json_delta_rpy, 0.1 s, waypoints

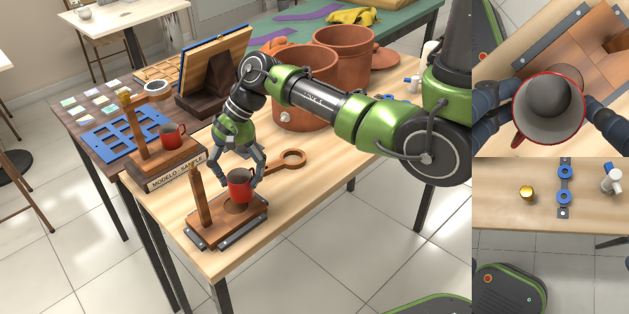R 424 -175 172, 43 25 -87, 50 -87 0, 126, tips 0 -75 146, 12 74 147, -12 74 147. L 344 441 94, -27 9 -96, 39 92 -3, 47, tips 0 32 145, 12 -32 146, -12 -33 146. Camera -232 554 628, 77 -15 -63, -29 -95 -12

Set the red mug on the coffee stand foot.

{"right": {"position": {"x": -0.5, "y": 0.0, "z": 0.3}, "rotation": {"roll": -0.4, "pitch": -0.1, "yaw": 0.1}, "index": {"index_x": 0.0, "index_y": -0.1, "index_z": 0.0}}, "left": {"position": {"x": 0.0, "y": 15.8, "z": -7.6}, "rotation": {"roll": 1.1, "pitch": 0.1, "yaw": -10.0}, "grip": 0.26, "thumb": {"thumb_x": 0.0, "thumb_y": -12.6, "thumb_z": -2.6}, "index": {"index_x": 0.0, "index_y": 10.0, "index_z": -2.0}, "middle": {"middle_x": 0.0, "middle_y": 11.0, "middle_z": -2.0}}}
